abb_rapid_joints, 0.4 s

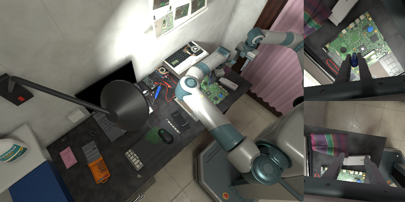R joints 68 61 -58 122 87 -106 -32, 497 -347 147, 0 0 -100, -100 1 0, 60. L joints 95 -1 -99 87 96 -81 -33, 547 -137 115, 0 0 -100, -86 51 0, 19. Torso joints 627. Base. Camera 252 577 1131, 39 -27 -88, -65 -76 -5
T_ROB_R: MoveAbsJ [67.6,61.1,-58.3,121.9,86.9,-105.7,-32.0], vmax, fine, tool0;
T_ROB_R: g_MoveTo 60.1;
T_ROB_L: MoveAbsJ [95.2,-1.5,-99.2,86.9,95.7,-81.0,-33.0], vmax, fine, tool0;
T_ROB_L: g_MoveTo 19.1;
Set_torso [626.7];
Set_base [0.0,0.0,0.0];

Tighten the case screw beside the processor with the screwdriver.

T_ROB_R: MoveAbsJ [67.6,61.0,-58.3,121.8,86.9,-105.7,-32.0], vmax, fine, tool0;
T_ROB_L: MoveAbsJ [93.8,-1.2,-97.7,87.4,94.1,-82.7,-90.9], vmax, fine, tool0;
T_ROB_L: g_MoveTo 0.0;
